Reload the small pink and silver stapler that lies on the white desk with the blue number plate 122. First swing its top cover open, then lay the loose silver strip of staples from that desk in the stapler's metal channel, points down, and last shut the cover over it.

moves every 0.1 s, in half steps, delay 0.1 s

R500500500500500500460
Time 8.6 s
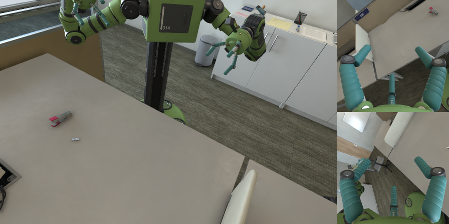C543 R449568434561536430421529446102e401613495 L560586417439544434425496566102e629606497

R500522482501500501460
R500556455503498505460
R499584432505496507460
R498596424506494508474
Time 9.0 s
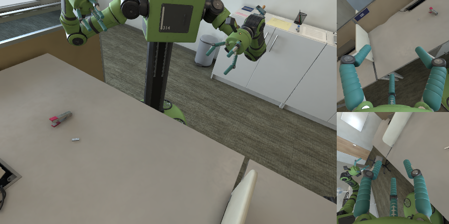C543 R449574429561538431421528445055e402615495 L560586417439544434425496566102e629606497

R497598422505494510500
R497598425505496510500
R496600424506496511500
R496600424508496512500
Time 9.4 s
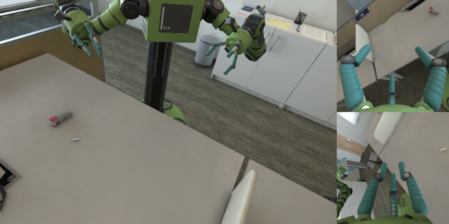C543 R449592415562544435422525443032e405619497 L560586417439544434425496566102e629606497

R493600424506494514500
R492598425508494515500
R490600427509492516500
R489600428511492518500
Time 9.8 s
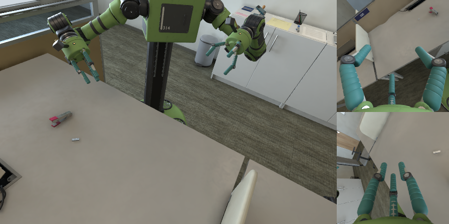C543 R448611400561552440422522441032e405619494 L560586417439544433425496566102e629606497

R485602430511490521500
R479602430513490522500
R474598434514488526500
R467590438516486530500
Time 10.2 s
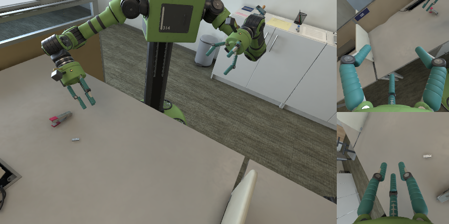C543 R445630387557565449425517437032e404614485 L560586417439544433425496566102e629606497

R462566447517484532500
R455534457519482533500
R450510469519482533500
R447500482519482536500
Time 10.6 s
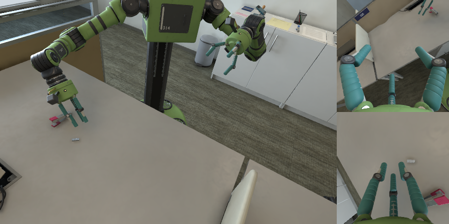C543 R438641378548580464430510430032e408609469 L560586417439544433425496566102e629606497

R444502493520482534500
R442500499520482534500
R438500506520484534500
R436500512520484534500
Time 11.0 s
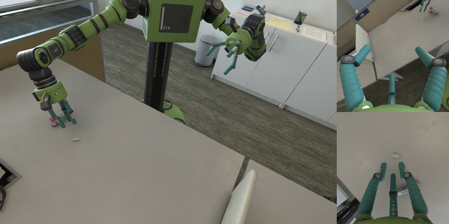C543 R427641377532593480437505423032e413601458 L560586417439544433425496566102e629606497

R432500519520482534500
R431500524519482533500
R432500525517482532500
R439500526516486527500
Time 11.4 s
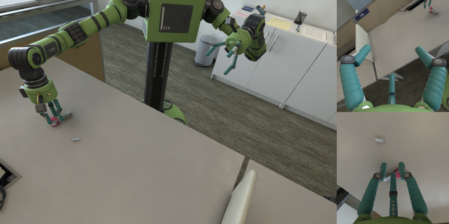C543 R415641380513599495445503416032e416595452 L560586417439544433425496566102e629606497

R456500520512490519500
R477500511506496511500
R495500503502498504500
R500500500
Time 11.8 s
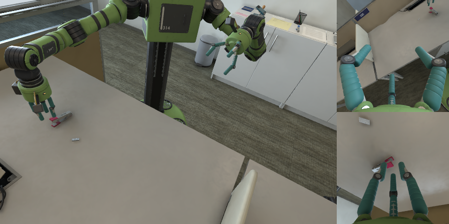C543 R407641383502600502450503413032e417593451 L560586417439544434425496566102e629606497

hold
hold
R499518499
R496544502
R496564502
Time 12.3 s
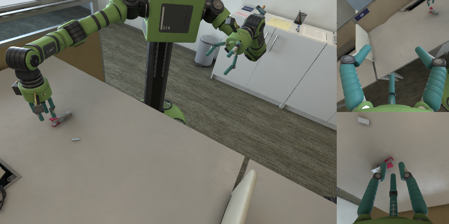C543 R407643383501600502450502413032e417593451 L560586417439544434425496566102e629606497

R496566502
R500554500
R500542500
R500530500
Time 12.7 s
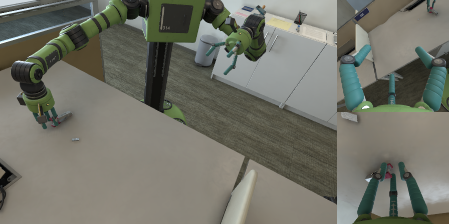C543 R407655384501600502450503413032e418597451 L560586417439544434425496566102e629606497

R500520500
R500510500
hold
hold
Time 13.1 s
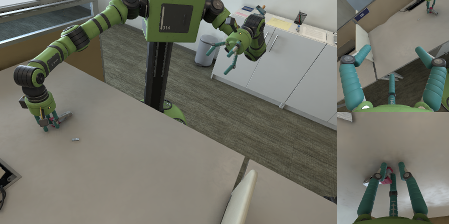C543 R406658384501600502450502413032e419598451 L560586417439543433425496566102e629606497

R500504500500500500482
hold
hold
hold
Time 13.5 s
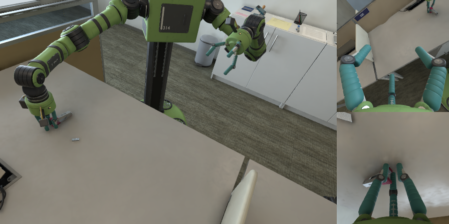C543 R406658383501600501450502413021e418599452 L560586417439544434425496566102e629606497

hold
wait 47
R501502501 L494504495500500500460
R501492501 L470524473499502499460
R507480501503502500500 L442548451498504496460
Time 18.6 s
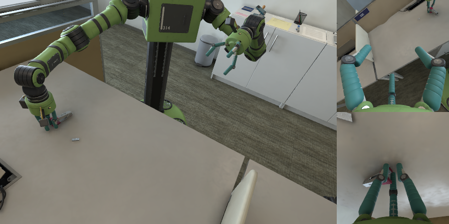C543 R407658384501600502450502413021e418599451 L560587416439543433425496566096e629606496

R534468501501508499500 L421564438498508493460
R572468503501514499500e496512510 L416568435495508493463
R600474509500516500500e499522510 L414568440494508492500
R610482509500518500500e507524504 L415570443494508492500
